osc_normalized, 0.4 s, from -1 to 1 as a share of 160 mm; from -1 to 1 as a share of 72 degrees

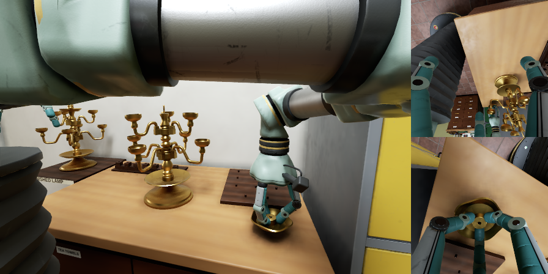R 262 -546 942, 0 0 -100, 34 94 0, 18, tips 0 -17 146, 14 8 146, -15 9 145. L 429 72 1153, -14 -28 -95, 99 4 -15, 142, tips 0 82 147, 71 -41 147, -71 -41 147. Base. Camera -133 -395 1198, 98 -2 -18, -3 -100 -2

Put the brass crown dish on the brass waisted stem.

[0.229, 0.299, 0.598, -0.001, 0.000, -0.030, 0.95, 0.000, 0.000, 0.000, 0.000, 0.000, -0.006, 0.006, -0.001, -0.006, 0.000, 0.000, 0.000, 0.000, 0.000, 0.000, -1.00, 0.000, 0.000, 0.000, 0.000, 0.000, 0.000, 0.000, 0.000, 0.000, 0.000, 0.000, 0.000]
